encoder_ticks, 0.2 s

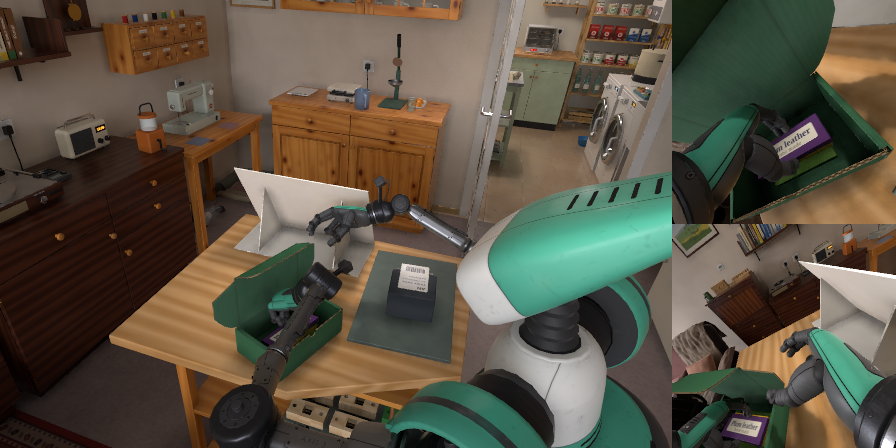R joints 57 44 -31 83 92 -50 38, 656 -167 192, 6 90 -44, 100 -7 -1, 63, tips 15 8 125, 24 86 125, 6 86 125, -10 40 66, -22 39 59. L joints 80 24 -77 95 39 -85 72, 572 12 52, 0 0 -100, -100 -7 0, 45, tips 16 -17 124, 23 -75 126, 7 -78 125, -10 -43 56, -22 -42 51. Torso joints 231. Base. Camera -40 539 791, 59 -64 -49, -72 -69 3
2694,2543,1697,2988,3096,1479,2476,63,15,8,125,24,86,125,6,86,125,-10,40,66,-22,39,59,2961,2320,1174,3128,2491,1083,2863,45,16,-17,124,23,-75,126,7,-78,125,-10,-43,56,-22,-42,51,231,0,0,2048

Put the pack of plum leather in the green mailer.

2695,2543,1697,2986,3096,1478,2476,63,15,7,125,24,86,125,6,86,125,-10,40,66,-22,39,59,2960,2319,1174,3126,2492,1084,2862,30,16,-22,124,23,-73,126,7,-75,125,-10,-43,56,-21,-41,52,231,0,0,2048
